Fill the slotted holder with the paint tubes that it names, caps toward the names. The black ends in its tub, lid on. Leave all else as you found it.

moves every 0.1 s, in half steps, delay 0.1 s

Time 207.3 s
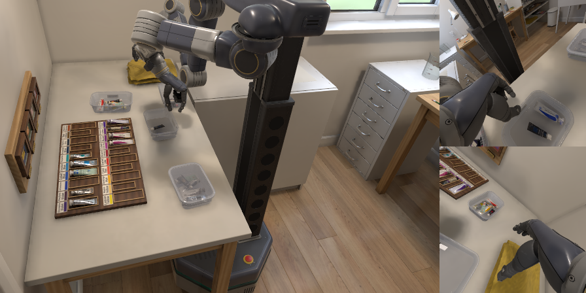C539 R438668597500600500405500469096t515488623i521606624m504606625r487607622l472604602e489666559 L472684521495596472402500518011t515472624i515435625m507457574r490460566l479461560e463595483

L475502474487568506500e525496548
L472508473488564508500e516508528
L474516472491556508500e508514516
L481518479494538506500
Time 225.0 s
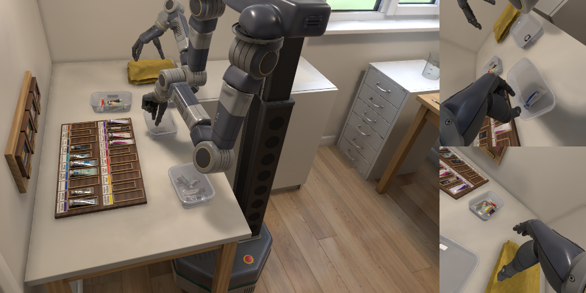C539 R438668597500600500405500469096t515488623i521606624m504606625r487607622l472604602e489666559 L457687507484597484542492409015t514474624i515432625m507457574r490460566l479461559e510661427

L504480499502530496500
L504486499503546493500
L503494498502558492500
L505498497503566491500
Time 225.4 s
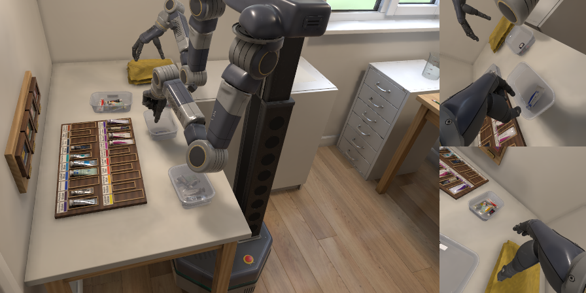C539 R438668597500600500405500469096t515488623i521606624m504606625r487607622l472604602e489666559 L458684507484598489522493403015t514474624i515432625m507457574r490460566l479461559e504658424

L506498498502568489500
L506498501499570488500
L506498501499570488500
L506498501499568488500
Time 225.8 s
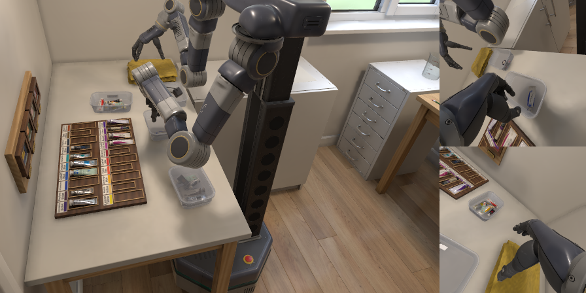C539 R438668597500600500405500469096t515488623i521606624m504606625r487607622l472604602e489666559 L458684507489599497464493407015t514474624i515432625m507457574r490460566l479461559e487647422

L506498501498568489500
L506498501496568491500
L506500501494568492500
L504500502494568494500
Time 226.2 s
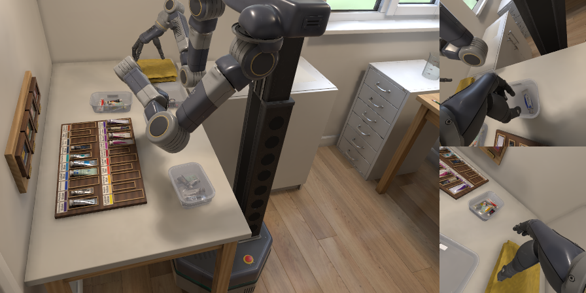C539 R438668597500600500405500469096t515488623i521606624m504606625r487607622l472604602e489666559 L459683508496600499422496437015t514474624i515432625m507457574r490460566l479461559e474637431

L506500501492568496500
L506500501489568495500
L508500502491568497500
L508498502492570498500e464442568
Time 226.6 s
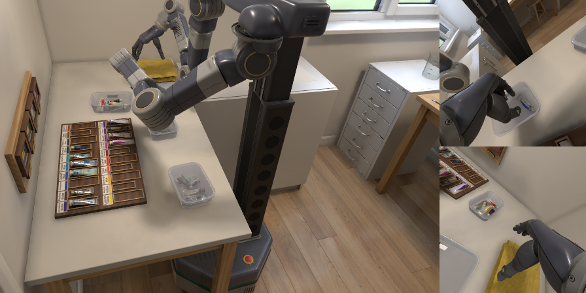C539 R438668597500600500405500469096t515488623i521606624m504606625r487607622l472604602e489666559 L460684508498600493401497484015t514474624i515432625m507457574r490460566l479461559e465629445

L508498502490570500500e462424569
L506500501488568501500e472424570
L507500500489566502500e484438569
L507502500491566504500e492444563
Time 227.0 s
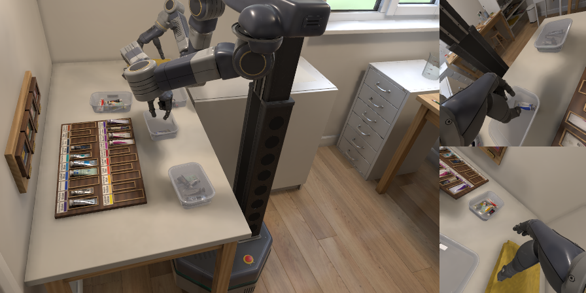C539 R438668597500600500405500469096t515488623i521606624m504606625r487607622l472604602e489666559 L461684509494599488407499536015t514474624i515432625m507457574r490460566l479461559e459614460

L507510500492562503500
L507518500492554503500e506480549
L507518500495536503500e506486537
L504512499497518502500e504490524
